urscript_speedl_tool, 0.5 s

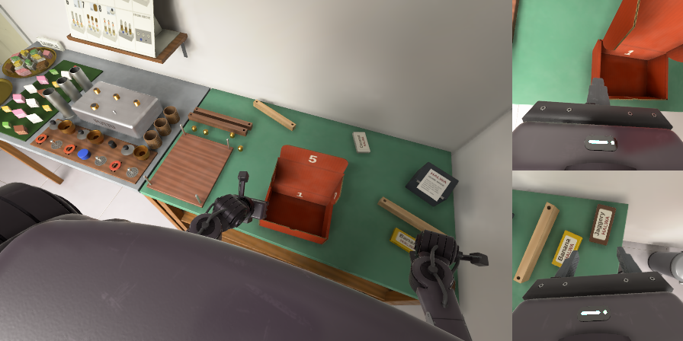R 500 729 104, 45 89 -7, -14 0 -99, 72. L 8 710 295, 35 83 45, 92 -22 -32, 0. Base. Camera 841, 0 86 51, 100 0 0

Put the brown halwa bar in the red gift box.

speedl(in_tool([0.103, 0.026, 0.132, -0.26, 0.08, 0.51]), a=5) # right
rq_move(89) # right
speedl(in_tool([0.000, 0.001, 0.000, 0.00, 0.00, 0.00]), a=5) # left
rq_move(255) # left
set_base([0.000, 0.000, 0.000])
